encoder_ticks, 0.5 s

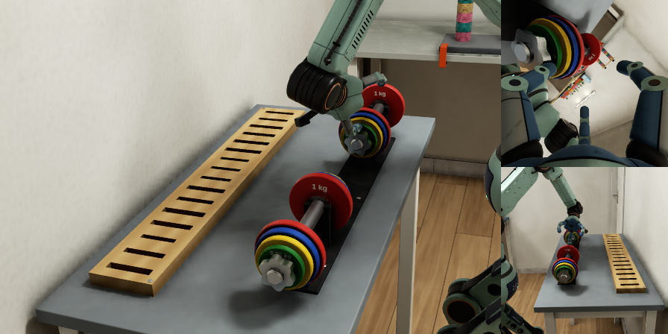R joints -43 34 104 -42 97 150, 319 116 164, -6 -91 -40, 16 -41 90, 102, tips 0 -55 147, 53 30 146, -53 31 146. Torso joints 245. Base. Camera 0 1406 635, 36 -83 -42, -93 -37 -6
1553,2439,3228,1570,3149,3757,102,0,-55,147,53,30,146,-53,31,146,245,0,0,2048

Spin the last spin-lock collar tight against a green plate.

1532,2459,3275,1592,3111,3805,107,0,-62,146,53,31,146,-53,31,146,245,0,0,2048
